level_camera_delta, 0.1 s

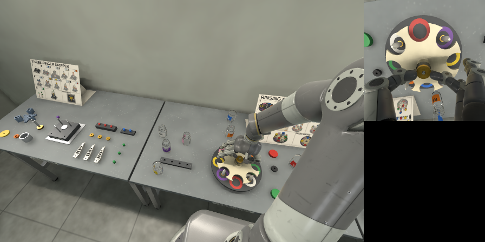R 295 734 397, 0 100 2, -92 -1 39, 28, tips 0 -28 158, 30 100 174, 0 23 160, -30 101 173. Base. Camera 855, 0 75 66, 100 0 0

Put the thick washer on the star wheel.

R500506500500500500485t500503499i500500500m500495498r500501500 B500500500
